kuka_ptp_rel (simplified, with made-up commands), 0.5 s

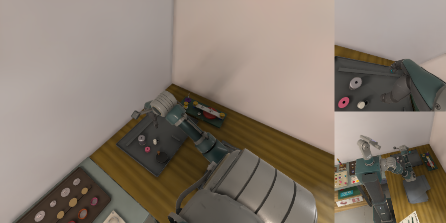R joints 1 32 8 117 20 -84 24, 479 -337 117, 1 -1 -100, 95 -32 1, 77, tips 15 2 125, 23 94 126, 7 94 126, -10 40 66, -21 39 60. Torso joints 764. Base. Head -46 48. Camera 107 -61 683, 47 -48 -75, -72 -70 0

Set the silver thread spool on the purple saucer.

PTP_REL {A1 0.31, A2 -4.17, A3 -8.15, A4 3.73, A5 -5.84, A6 -0.70, A7 1.99}
GRIP(46.5)
SET_thumb({thumb_x 0.1, thumb_y 11.2, thumb_z 0.5})
SET_index({index_x -0.1, index_y -12.9, index_z 0.1})
SET_middle({middle_x 0.0, middle_y -11.5, middle_z 0.0})
